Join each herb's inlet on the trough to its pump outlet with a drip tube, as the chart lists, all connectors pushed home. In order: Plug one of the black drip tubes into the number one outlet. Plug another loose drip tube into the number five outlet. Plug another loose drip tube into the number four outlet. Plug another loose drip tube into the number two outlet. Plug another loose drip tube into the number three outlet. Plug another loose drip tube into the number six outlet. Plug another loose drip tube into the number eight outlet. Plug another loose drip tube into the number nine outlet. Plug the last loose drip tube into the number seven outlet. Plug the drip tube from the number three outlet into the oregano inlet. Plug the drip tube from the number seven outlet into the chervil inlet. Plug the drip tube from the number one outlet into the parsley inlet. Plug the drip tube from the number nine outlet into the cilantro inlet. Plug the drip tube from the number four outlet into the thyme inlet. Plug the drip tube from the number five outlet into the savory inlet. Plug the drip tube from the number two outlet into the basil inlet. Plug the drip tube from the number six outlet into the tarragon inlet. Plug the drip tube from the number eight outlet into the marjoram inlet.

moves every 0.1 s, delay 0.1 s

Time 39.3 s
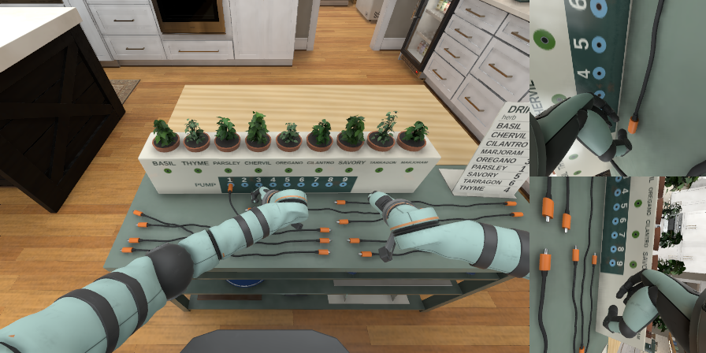C549 R579627332557577529455500589008t515525590i515554591m506536562e625571263 L490651349435576500500500400008t515475591i515446591m505463562e457602286 E500545

L499512499e502494505
L499508499e502496503
hold
hold
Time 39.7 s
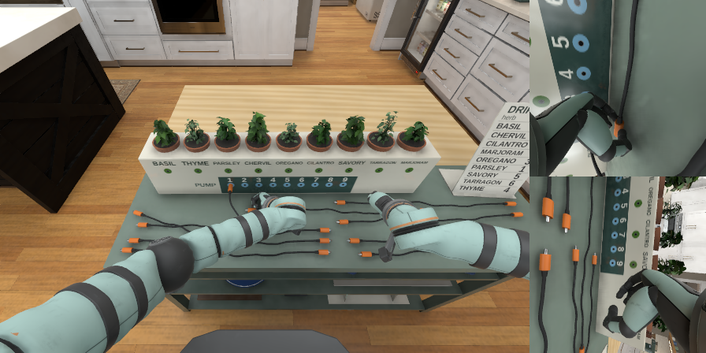C549 R579627332557577529455500589008t515525590i515554591m506536562e625571263 L490656350435576501499500400007t514475590i515446591m505463562e457600287 E500545

R499499499
Lt501497500i500502500
Lt501495500i501504500
hold
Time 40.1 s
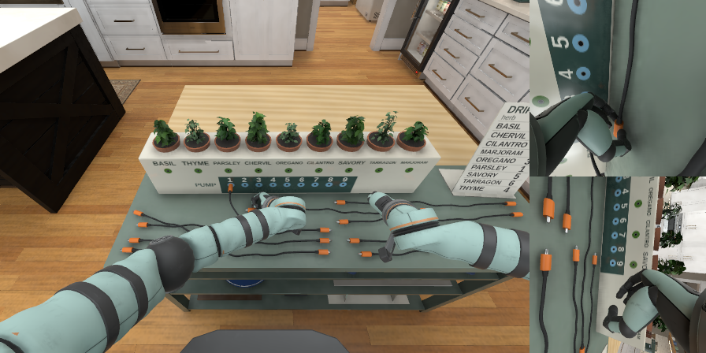C549 R579627332557577529455500589008t515525590i515554591m506536562e625572263 L490656350435576501499500400007t514474590i515446591m505463562e457600287 E500545

Li501505500
Lt501500499i500502499
Lt501493496i501509496m500500498
Lt502487492i503514492m500500497
